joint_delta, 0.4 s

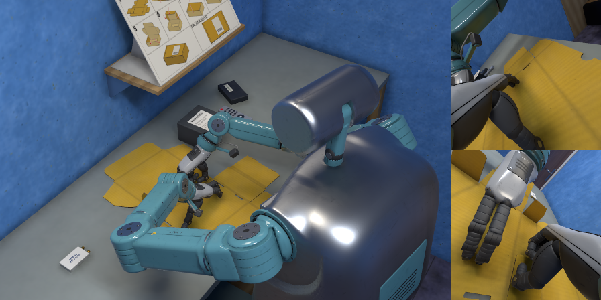R joints 54 11 -42 59 66 -67 -51, 569 -54 855, 1 4 -100, 29 96 4, 2, tips 17 22 106, 20 33 76, 6 43 74. L joints 72 23 -92 85 81 -41 -24, 470 -1 847, 5 0 -100, -15 99 0, 96, tips 15 37 106, 21 -129 107, 4 -132 107. Torso joints 332. Base. Camera -431 811 2138, 53 -54 -65, -71 -70 -1

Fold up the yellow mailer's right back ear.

R520506510507533459469501t500500501i499500500m500500500 L502481486477493479511500t500498501i501501500m499514508 B500500500
